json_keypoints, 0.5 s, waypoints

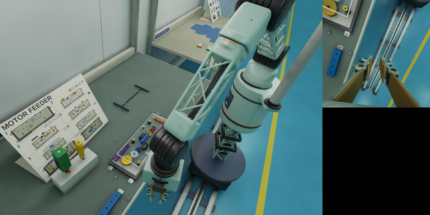R 505 760 907, -1 0 -100, -99 10 1, 23. Base. Camera 538 1105 1705, 2 -73 -68, -98 -15 13
{"arm": {"points": [506.0, 759.9, 1027.4, 526.2, 757.3, 907.2, 483.3, 761.7, 907.6]}, "base": [0.0, 0.0, 0.000]}

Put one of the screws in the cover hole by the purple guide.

{"arm": {"points": [693.7, 688.4, 984.6, 713.9, 681.5, 864.6, 673.1, 695.7, 864.7]}, "base": [0.0, -0.3, 0.000]}
